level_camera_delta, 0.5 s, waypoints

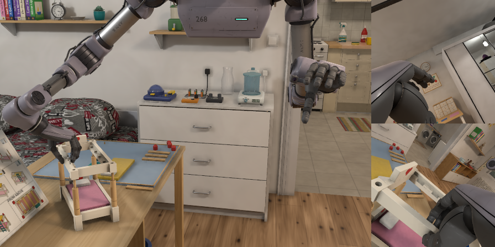R -388 486 1246, 13 99 5, 85 -14 50, 16, tips 15 31 124, 22 62 125, 5 61 125, -12 56 122, -30 57 109. L 263 202 853, -42 54 -73, 10 83 56, 96, tips 15 12 123, 26 -105 124, 5 -106 125, -16 -106 122, -40 -102 103. Base. Camera 679, 0 28 96, 100 0 0

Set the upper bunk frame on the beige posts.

R500517500501500499485t503534485i498478490m500486492r500496498l500500500 L500500500 B500500500
